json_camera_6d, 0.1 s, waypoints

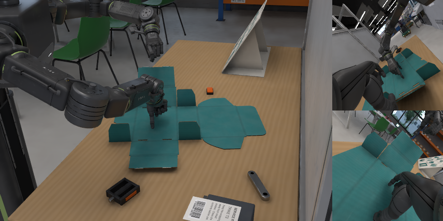R -41 34 1298, 4 88 48, 15 -48 87, 48, tips 13 -2 104, 13 81 104, 5 37 63, -8 34 56, -18 33 50. L -55 -187 1404, 8 98 19, -12 -18 98, 28, tips 13 -11 91, 13 -67 91, 5 -37 63, -9 -33 55, -18 -33 50. Base. Camera 664, -4 -88 -48
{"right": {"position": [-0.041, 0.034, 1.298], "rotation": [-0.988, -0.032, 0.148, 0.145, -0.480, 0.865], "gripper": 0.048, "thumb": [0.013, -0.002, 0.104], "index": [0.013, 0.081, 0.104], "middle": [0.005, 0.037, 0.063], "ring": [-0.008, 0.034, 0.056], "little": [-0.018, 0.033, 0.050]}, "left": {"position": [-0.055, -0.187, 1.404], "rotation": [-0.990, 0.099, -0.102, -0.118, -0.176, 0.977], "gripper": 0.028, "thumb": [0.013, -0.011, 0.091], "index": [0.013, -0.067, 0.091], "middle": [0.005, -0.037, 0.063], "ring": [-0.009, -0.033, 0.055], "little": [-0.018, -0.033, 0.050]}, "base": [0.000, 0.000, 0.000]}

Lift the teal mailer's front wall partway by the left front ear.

{"right": {"position": [-0.040, 0.043, 1.302], "rotation": [-0.989, -0.031, 0.143, 0.140, -0.480, 0.866], "gripper": 0.034, "thumb": [0.012, 0.007, 0.105], "index": [0.010, 0.079, 0.104], "middle": [0.005, 0.037, 0.063], "ring": [-0.008, 0.034, 0.055], "little": [-0.018, 0.033, 0.050]}, "left": {"position": [-0.053, -0.187, 1.405], "rotation": [-0.990, 0.098, -0.102, -0.118, -0.175, 0.977], "gripper": 0.028, "thumb": [0.014, -0.012, 0.090], "index": [0.013, -0.067, 0.091], "middle": [0.005, -0.037, 0.063], "ring": [-0.009, -0.034, 0.055], "little": [-0.018, -0.033, 0.050]}, "base": [0.000, 0.000, 0.001]}
